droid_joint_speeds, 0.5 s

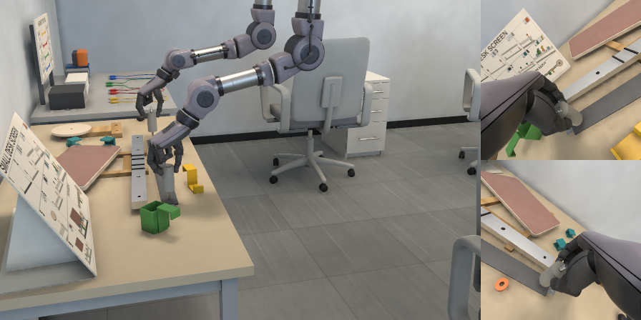R joints -3 1 85 4 -44 0, 455 -270 861, 1 5 -100, 100 0 1, 26, tips 15 23 124, 22 65 125, 5 63 125, -12 43 56, -28 40 51. L joints -2 0 81 0 -41 0, 457 272 847, 0 1 -100, -100 0 0, 26, tips 15 -22 125, 22 -63 125, 5 -62 125, -12 -43 56, -28 -40 51. Torso joints 657. Base. Camera 569 1577 1336, -22 -91 -34, -97 24 -1

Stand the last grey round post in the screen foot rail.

[0.08, 0.00, -0.33, 0.03, 0.24, -0.04, 0.88, 0.000, 0.000, 0.000, 0.000, 0.000, 0.000, 0.000, 0.000, 0.000, 0.000, 0.000, 0.000, 0.000, 0.000, 0.000, 0.06, 0.00, -0.24, 0.00, 0.18, 0.00, 0.89, 0.000, 0.000, 0.000, 0.000, 0.000, 0.000, 0.000, 0.000, 0.000, 0.000, 0.000, 0.000, 0.000, 0.000, 0.000, 0.000, 0.000, 0.000, 0.000]
